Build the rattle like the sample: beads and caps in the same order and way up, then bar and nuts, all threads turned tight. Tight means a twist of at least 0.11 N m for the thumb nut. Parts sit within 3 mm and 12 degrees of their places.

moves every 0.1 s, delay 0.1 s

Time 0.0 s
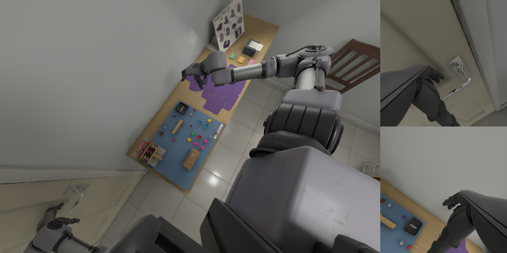C571 R503661370500600500414500552096t515488623i526605624m505606625r484606622l460602603e602593338 L352689205500600500585500448096t515512623i526395624m505394625r484394622l460398603e450639170

hold
Rm500498500
Rm500481499r501490501l500498501
Rm500456485r504458494l505476507
Rm500444462r505437467l511447495
Ri500499500m500458456r504448447l512439467
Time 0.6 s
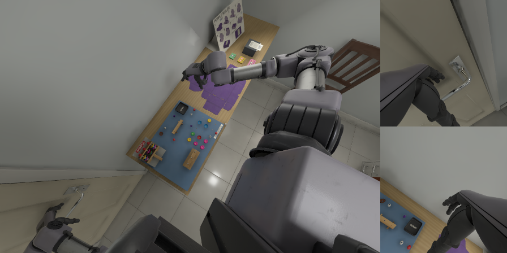C571 R503661370500600500414500552086t515488623i526605624m505573618r486578621l463588609e602593338 L352689205500600500585500448096t515512623i526395624m505394625r484394622l460398603e450639170

Rm500482468r501477456l507461453
Rm500496486r500496478l502489465
Ri500501500m500499494r500499493l499502485
Rm500500496r500500495l500501494
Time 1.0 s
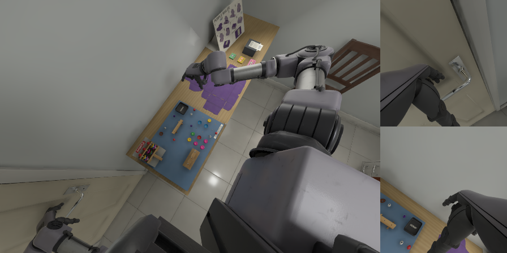C571 R503661370500600500414500552071t515488623i526604625m505544578r489540570l473537564e602593338 L352689205500600500585500448096t515512623i526395624m505394625r484394622l460398603e450639170

R501501500m500500497
R504505499500503500500
R509512498499507500500
R515521495498511500500
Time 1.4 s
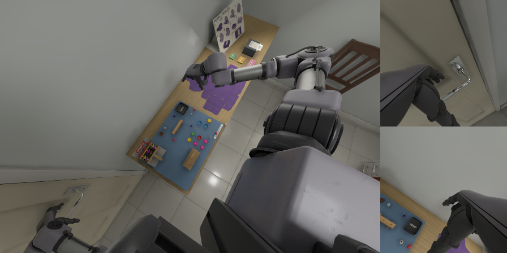C571 R505662369500600500416500554072t515488623i526605625m505544575r489540566l473538560e603593338 L352689205500600500585500448096t515512623i526395624m505394625r484394622l460398603e450639170

R521528493498514501500
R526534490498518501500
R533538486497522500500
R537540482498525500500
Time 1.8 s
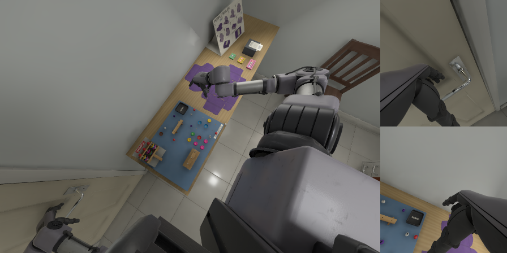C571 R516677365498600496434502575072t515488623i526605625m505544575r489540566l473538560e609608323 L352689205500600500585500448096t515512623i526395624m505394625r484394622l460398603e450639170

R542539478499526499500
R544538473499527499500
R542533471501526499500
R540528470501525498500
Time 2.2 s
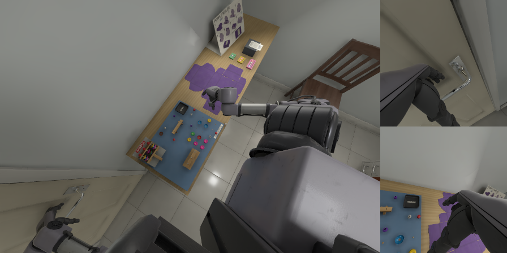C571 R534693354497600496468503595072t515488623i526605625m505544575r489540566l473538560e615621299 L352689205500600500585500448096t515512623i526395624m505394625r484394622l460398603e450639170

R537523470502522498500
R532517473502519498500
R525512477502515498500
R517508484502510499500
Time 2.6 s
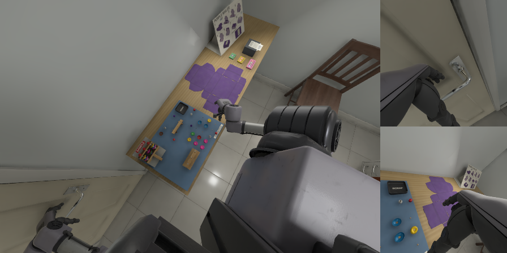C571 R548701342499600499497501600072t515488623i526605625m505544575r489540566l473538560e617625279 L352689205500600500585500448096t515512623i526395624m505394625r484394622l460398603e450639170

R510504491501506499500
R504502496
hold
hold
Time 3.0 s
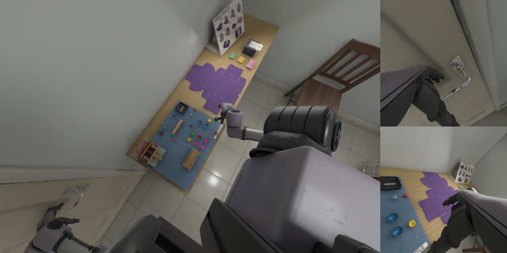C571 R551702340500600500503500600072t515488623i526605625m505544575r489540566l473538560e617626275 L352689205500600500585500448096t515512623i526395624m505394625r484394622l460398603e450639170

hold
Rt500503501i500497501 L503495500
Rt500507501i499493501 L508490500
Rt500510501i499490501 L514489500
Rt500511500i499490500 L520490501
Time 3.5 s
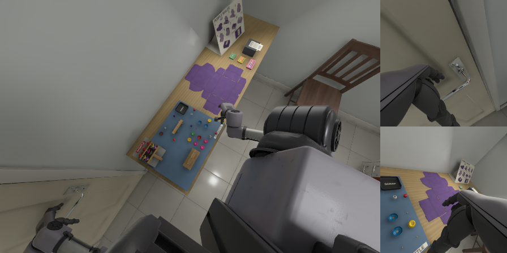C571 R551702340500600500502500600067t515491624i526602626m505544575r489540566l473538560e616626275 L353687205500600500585500448096t515512623i526395624m505394625r484394622l460398603e452640169

Rt500510499i499490498 L525490502
Rt500510493i499490493 L530490502
Rt500511489i499490489 L534491501
Rt500510485i499491486 L537492501
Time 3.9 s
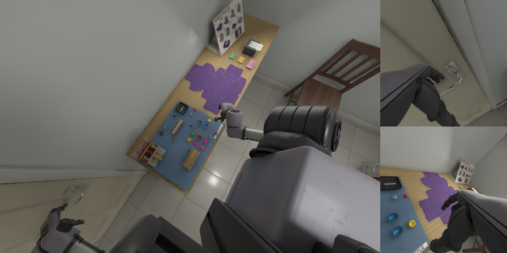C571 R551702340500600500502500600046t515505623i524587623m505544575r489540566l473538560e616626275 L364682205500600500586500448096t515512623i526395624m505394625r484394622l460398603e460644164

Rt500510490i499491491 L539493502
Rt500510495i499490495 L540493502
Rt500510499i499490499 L541493502
Rt500507498i499493497m500500499r500500499l500500499 L542493502
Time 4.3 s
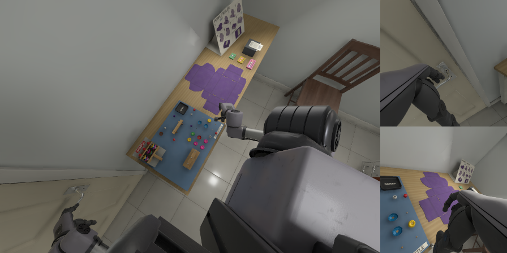C571 R551702340500600500502500600026t515518609i523575610m505544575r489540566l473538560e616626275 L381679206499600500586500448096t515512623i526395624m505394625r484394622l460398603e473648159

Rt500500499i500499500r500499500 L541494502
Rt500501500i500499500r500500501 L539495502
Rr500500501 L534496502
Rt501501500i500497499r500501500 L532496502
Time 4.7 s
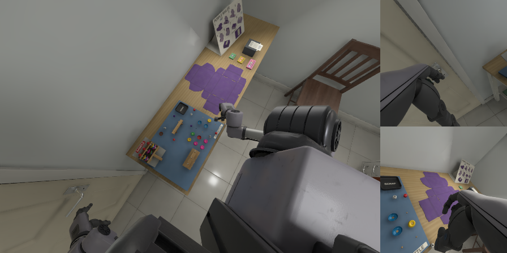C571 R551702340500600500502500600018t515523608i523569609m505544574r489540566l473538559e616626275 L398676206499600500586501448096t515512623i526395624m505394625r484394622l460398603e488650157

Rt501510497i499489496m500500498r500500497l500500498 L527497501
Rt500501500i500499500m500500501r500500499l500500501 L522497501
Ri500503502m500500501l500500501 L515498501
Rr500500501 L510499501
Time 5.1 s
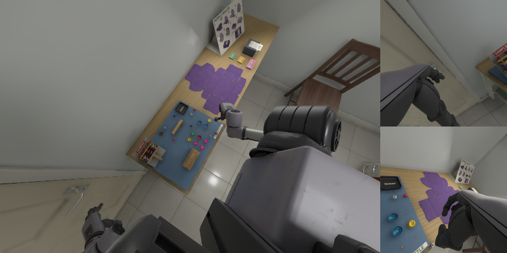C571 R551702340500600500502500600008t516529607i522561607m505544573r489540565l473538558e616626275 L410675207500600500586500448096t515512623i526395624m505394625r484394622l460398603e500651160

Ri500503501r500500501
L501500500
hold
hold
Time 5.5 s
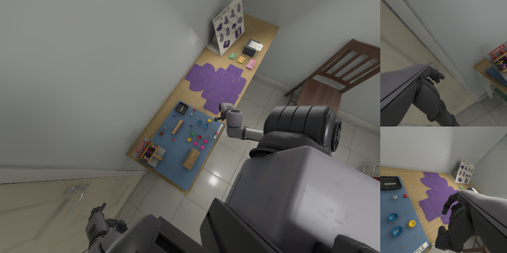C571 R551702340500600500502500600015t516525608i523568610m505544574r489540566l473538559e616626275 L413674207500600500586500448096t515512623i526395624m505394625r484394622l460398603e503651161

B498500503
B491501513
R501500500 B481501528
B471501543
B464501554
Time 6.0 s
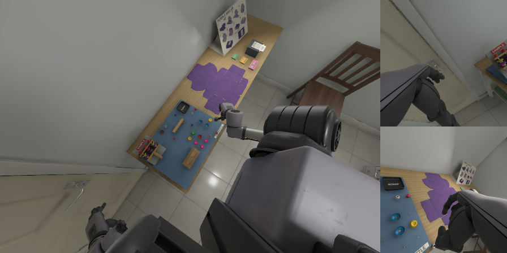C572 R549701336500600500502500600015t516525608i523568610m505544574r489540566l473538559e616625271 L412673202500600500586500449096t515512623i526395624m505394625r484394622l460398603e502650157

B458502564
B453502570
B450501574
B452501572
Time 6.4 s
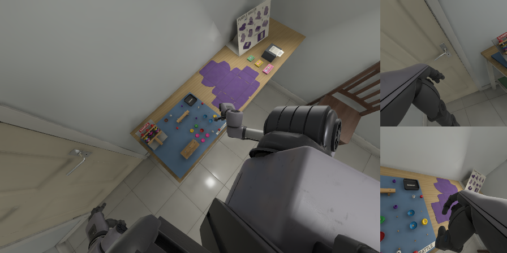C572 R544704337500600500500500600015t516525608i523568610m505544574r489540566l473538559e611628274 L409676201500600500587500450096t515512623i526395624m505394625r484394622l460398603e501653157

B455501568
B459501563
B465501553
B474501539
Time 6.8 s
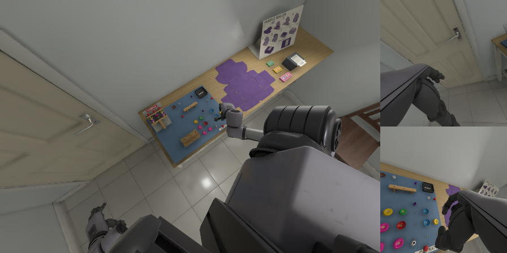C572 R551701336500600500500500600015t516525608i523568610m505544574r489540566l473538559e618625274 L416673200500600500587500450096t515512623i526395624m505394625r484394622l460398603e507650156

B483501525
B493500511
hold
hold
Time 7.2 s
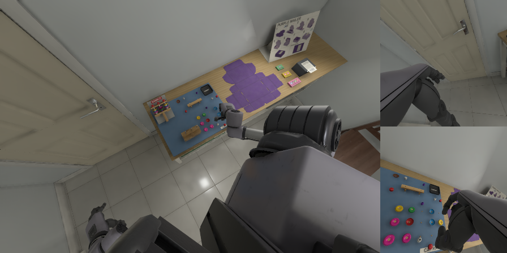C572 R550700340500600500501500600015t516525608i523568610m505544574r489540566l473538559e617624276 L414673205500600500586500449096t515512623i526395624m505394625r484394622l460398603e504649160

hold
hold
hold
R500502500
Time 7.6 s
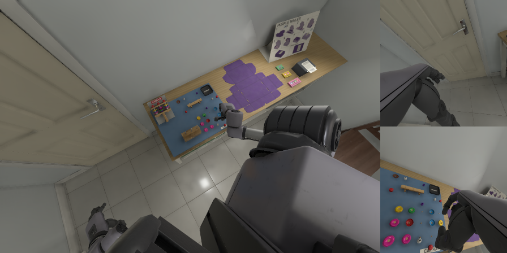C572 R550700340500600500501500600015t516525608i523568610m505544574r489540566l473538559e617624276 L414673205500600500586500449096t515512623i526395624m505394625r484394622l460398603e504649161

R501506499
R501510499500501500500
R502516499500503500500
R504527498500512500500
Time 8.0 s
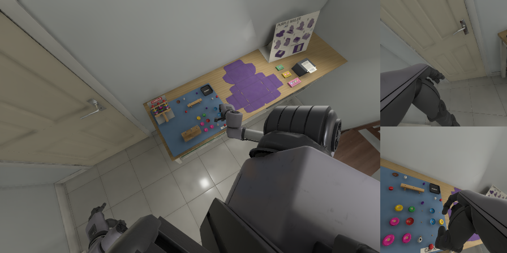C572 R551704340500600500502500600015t516525608i523568610m505544574r489540566l473538559e616625275 L414673205500600500586500449096t515512623i526395624m505394625r484394622l460398603e504649161

R506538496500521500500
R506546495500528501500
R506549495500530500500
R506547495500529499500
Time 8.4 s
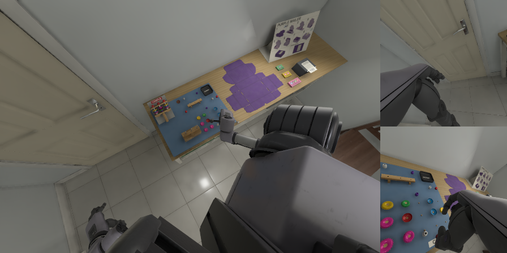C572 R554723338500600500540500592015t516525608i523568610m505544574r489540566l473538559e600638268 L414673205500600500586500449096t515512623i526395624m505394625r484394622l460398603e504649161

R505543495500526500500
R504531497500518500500
R504520498500511499500
R502512499
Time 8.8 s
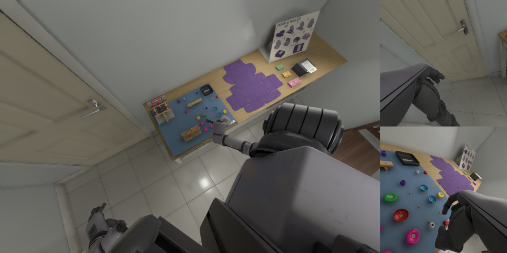C572 R555738336500600500564500577015t516525608i523568610m505544574r489540566l473538559e587644268 L414673205500600500586500449096t515512623i526395624m505394625r484394622l460398603e504649161

R501507500500501500500
R501503500
hold
hold
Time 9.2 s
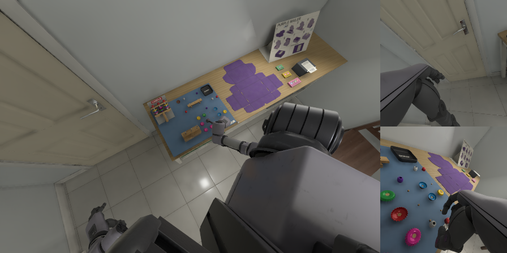C572 R556740336500600500565500576015t516525608i523568610m505544574r489540566l473538559e586645269 L414673205500600500586500449096t515512623i526395624m505394625r484394622l460398603e504649161

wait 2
R498507502
R497514503
R496516503
R498516502
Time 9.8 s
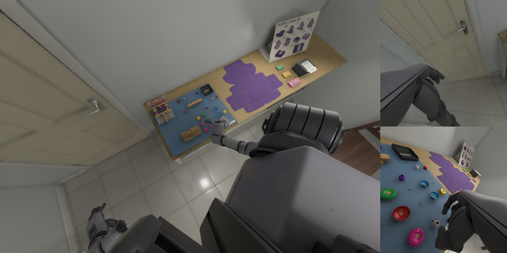C572 R555744337500600500565500576015t516525608i523568610m505544574r489540566l473538559e582646270 L414673205500600500586500449096t515512623i526395624m505394625r484394622l460398603e504649161

R499514501
R500511500
R500507500
R500504500
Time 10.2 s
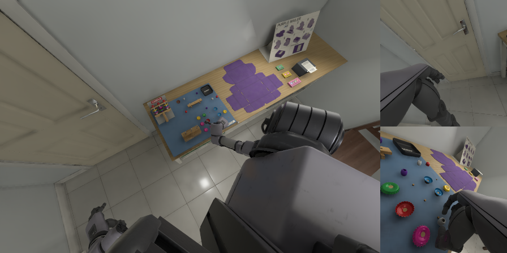C572 R555749338500600500565500576015t516525608i523568610m505544574r489540566l473538559e579648272 L414673205500600500586500449096t515512623i526395624m505394625r484394622l460398603e504649161

hold
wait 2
Rt500504500i500496500
Rt500505500i500495500
Ri500495500
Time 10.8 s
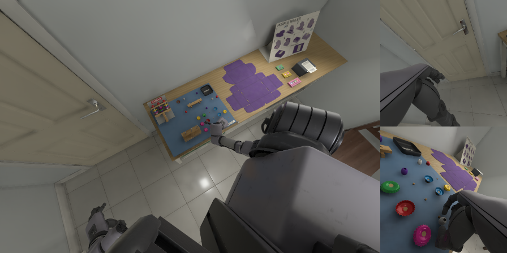C572 R554749338500600500565500576011t516528608i522565610m505544574r489540566l473538559e578648272 L414673205500600500586500449096t515512623i526395624m505394625r484394622l460398603e504649161

Ri500495500
Rt500501500i500495500
Rt500501500i500495500
Rt500503500i500495500
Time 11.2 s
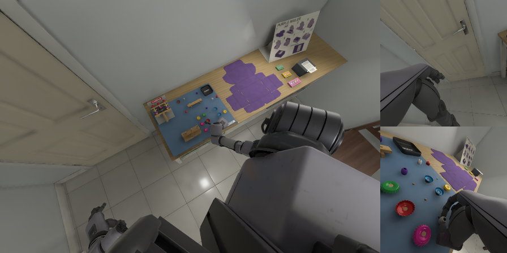C572 R555749338500600500565500576006t516531608i522559610m505544574r489540566l473538559e578648272 L414673205500600500586500449096t515512623i526395624m505394625r484394622l460398603e504649161

Rt500499500i500499500
Rt500502499i500498498m500500499r500500499l500500499
Rm500500497r500500497l500500497
R500499500t501505498i500496498
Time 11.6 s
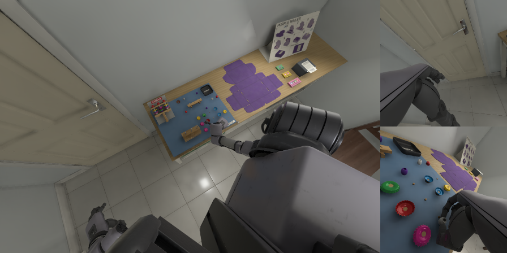C572 R555749338500600500565500576005t515531608i522557609m505544573r489540565l473538558e578648272 L414673205500600500586500449096t515512623i526395624m505394625r484394622l460398603e504649161

R500497500m500500497r500500497
R500492500m500500497r500500497l500500498
R500487500m500500497l500500498
R497479499500498500500m500500497r500501498
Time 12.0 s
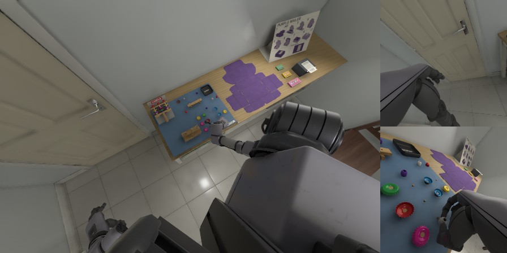C572 R554746338500600500565500576004t515532608i522557609m505544569r489540561l473538555e581647271 L414673205500600500586500449096t515512623i526395624m505394625r484394622l460398603e504649161

R491470497500495500500m500500497r500501498l500501498
R484464495500486500500
R478463493500474500500
R474465492500466500500
